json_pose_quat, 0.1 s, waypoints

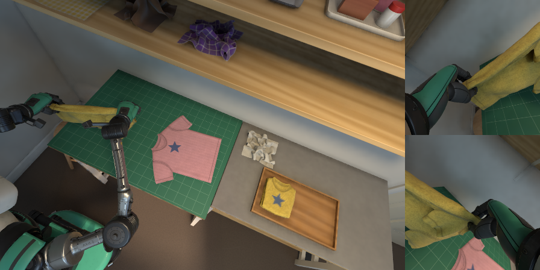R 687 -215 255, 31 14 -94, 88 33 34, 0, tips 18 46 121, 21 62 125, 4 60 124, -13 56 122, -27 58 109. L 583 52 252, 34 3 -94, -92 -19 -34, 0, tips 18 -46 121, 22 -61 126, 4 -59 125, -13 -53 122, -28 -56 109. Base. Camera 325 -625 1007, 48 9 -87, 39 -91 12
{"right": {"position": [0.687, -0.215, 0.255], "rotation": [0.089, 0.557, 0.812, 0.149], "gripper": 0.000, "thumb": [0.018, 0.046, 0.121], "index": [0.021, 0.062, 0.125], "middle": [0.004, 0.060, 0.124], "ring": [-0.013, 0.056, 0.122], "little": [-0.027, 0.058, 0.109]}, "left": {"position": [0.583, 0.052, 0.252], "rotation": [0.120, -0.761, 0.626, -0.122], "gripper": 0.000, "thumb": [0.018, -0.046, 0.121], "index": [0.022, -0.061, 0.126], "middle": [0.004, -0.059, 0.125], "ring": [-0.013, -0.053, 0.122], "little": [-0.028, -0.056, 0.109]}, "base": [0.000, 0.000, 0.000]}

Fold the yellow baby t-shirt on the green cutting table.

{"right": {"position": [0.695, -0.213, 0.240], "rotation": [0.097, 0.563, 0.804, 0.168], "thumb": [0.018, 0.059, 0.115], "index": [0.020, 0.048, 0.120], "middle": [0.004, 0.055, 0.122], "ring": [-0.013, 0.058, 0.122], "little": [-0.027, 0.059, 0.109]}, "left": {"position": [0.585, 0.046, 0.230], "rotation": [0.119, -0.752, 0.635, -0.129], "thumb": [0.018, -0.061, 0.114], "index": [0.020, -0.045, 0.121], "middle": [0.004, -0.054, 0.123], "ring": [-0.013, -0.054, 0.122]}, "base": [0.000, 0.000, 0.001]}
